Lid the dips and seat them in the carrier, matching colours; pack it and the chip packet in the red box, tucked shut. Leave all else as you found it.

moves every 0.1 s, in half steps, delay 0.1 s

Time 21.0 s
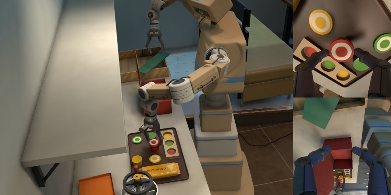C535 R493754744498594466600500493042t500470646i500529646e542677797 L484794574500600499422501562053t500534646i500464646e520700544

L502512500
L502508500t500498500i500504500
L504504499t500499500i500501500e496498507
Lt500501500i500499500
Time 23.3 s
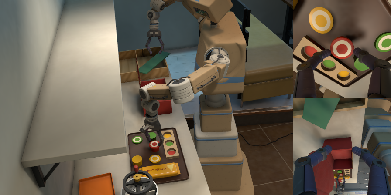C535 R493754744498594466600500493042t500470646i500529646e542678797 L484794574500600499422501562049t500533646i500468646e520699544

Lt500495500
Li500503500
Lt500494499i500507499
L502500500t500498500i500503500
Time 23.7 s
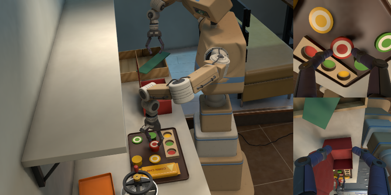C535 R493754744498594466600500493042t500470646i500529646e542678797 L484794574500600499422501562035t500526646i500474646e520699544

L502504500t500501500i500499500
L502508500
L502510501
L502512501
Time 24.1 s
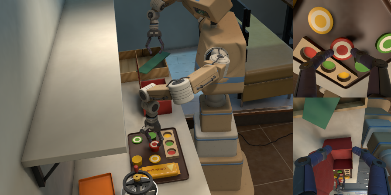C535 R493754744497594465600500493042t500470646i500529646e542678797 L484795574500600499422501562035t500526646i500475645e520700544

L502516501
L504516499i500499502
Lt500499500i500502501
L504514499t500495499i500506500
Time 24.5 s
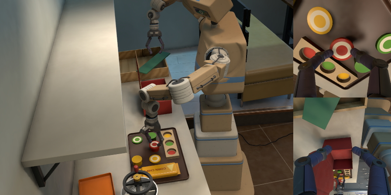C535 R493754745498594465600500493042t500470646i500529646e542678797 L484796574500600499422501562035t500526645i500474645e520700544

Lt500492498i500511498
hold
L504510499i500511499
L507502496
L507496496t500496500i500502501
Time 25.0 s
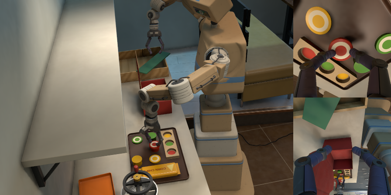C535 R492754745498594465600500493042t500470646i500529646e542678797 L483796574500600499422500563025t500523644i500481643e520700544

L506490499t500499501i500498502
L504488499t500503501i500495502
L502490501t500511501i500488502
L502494501t500518501i500481502
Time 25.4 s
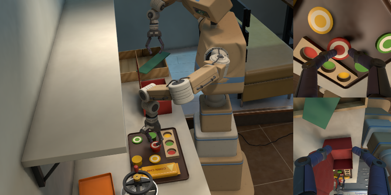C535 R493754744497594466600500493042t500470646i500529646e542678797 L484795574500600499422501562024t500521645i500481645e520700544

Lt500518501i500481501
hold
Li500493500
hold
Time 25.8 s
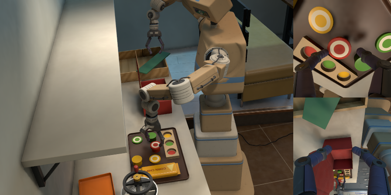C535 R493754744498594466600500493042t500470646i500529646e542678797 L484795574500600499422501562064t500541646i500461646e520700544

hold
L502502500
L502508500
L502512501
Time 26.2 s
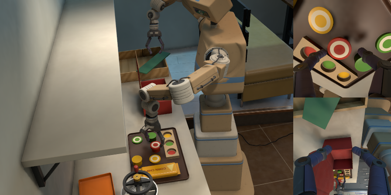C535 R493754744498594466600500493042t500470646i500529646e542678797 L484796574500600499422501562067t500542646i500459647e520700544

L502514501
L502512500t500490500i500510500
L502506500t500496500i500506500
Lt500493499i500511499
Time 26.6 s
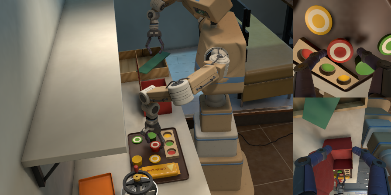C535 R493754744498594466600500493042t500470646i500529646e542678797 L484799574500600499422501562056t500536646i500464647e519702544

Lt500491499i500513498
L502498500t500490498i500514497
Lt500490498i500514497
Lt500490498
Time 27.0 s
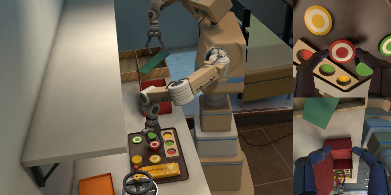C535 R493754744498594466600500493042t500470646i500529646e542678797 L484799574500600499422501562051t500534646i500466646e520702544

hold
L502492501
L502482501
L504462499
L506438499500498500500
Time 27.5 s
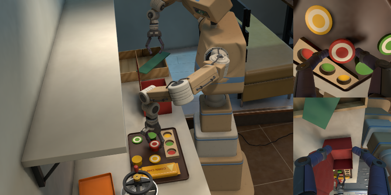C535 R493754744498594466600500493042t500470646i500529646e542678797 L484796574500600499422501562051t500534646i500466646e520700544

L519436495502484500500
L543454483500462500500
L558478475500448498500e545494466
L564494474500442498500
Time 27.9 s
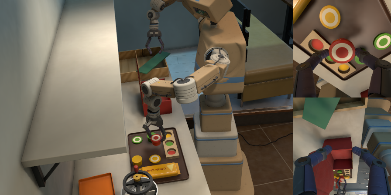C535 R493754744498594465600500493042t500470646i500529646e542678797 L490786571500600499411500546051t500534646i500466646e529697538

L552500479500452498500
L537502485500466500500
L519500493500482500500
hold
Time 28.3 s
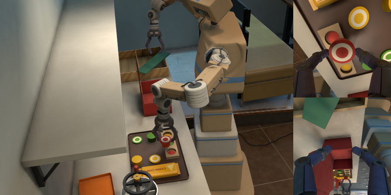C535 R493754744498594466600500493042t500470646i500529646e542678797 L500786567500600500401500516051t500534646i500466646e536699533

L502496501
hold
hold
hold
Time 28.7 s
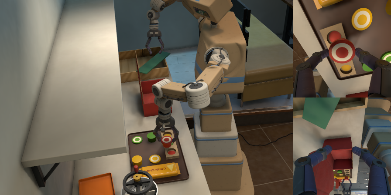C535 R493754744498594466600500493042t500470646i500529646e542677797 L500786567500600499401500515051t500534646i500466646e536699533

L513500493
L521504486
L525516484
L525528484
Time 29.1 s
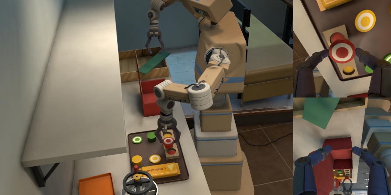C535 R493754744498594466600500493042t500470646i500529646e542677797 L503788565500600499401500515051t500534646i500466646e540701532

L516532490
L506528499
L502522501500498500500
L502518501
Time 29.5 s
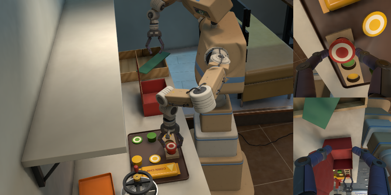C535 R493754744498594466600500493042t500470646i500529646e542677797 L505795563501600500401501515051t500534646i500466646e540703531

L502516501
L502512500t500493499i500511498
L502506500t500498500i500504500
Lt500501500i500499500
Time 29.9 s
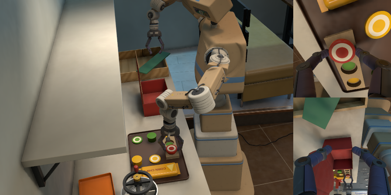C535 R493754744497594466600500493042t500470646i500529646e542677797 L505798563501600500401501515053t500535646i500466646e540704531

Lt500503500i500497500
Lt500505500i500495500
Lt500506500i500494500
Lt500504500i500496500
Lt500501500
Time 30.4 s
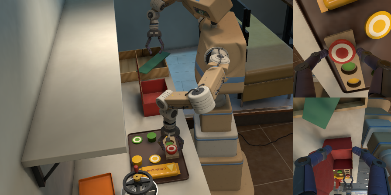C535 R493754744498594466600500493042t500470646i500529646e542677797 L505798563501600500401501515064t500541646i500461647e540704531

hold
hold
L500482502
L498464499500502500500t500501500
L477452489500512500500
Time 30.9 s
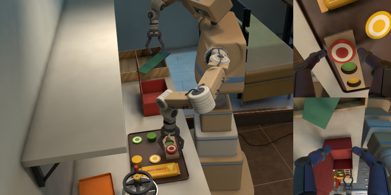C535 R493754744498594466600500493042t500470646i500529646e542677797 L505796563500600500401500515065t500541646i500460646e540703531

L452454481500524500500
L427480471500536500500e458478521
L415508464500542500500
L431514470498534500500
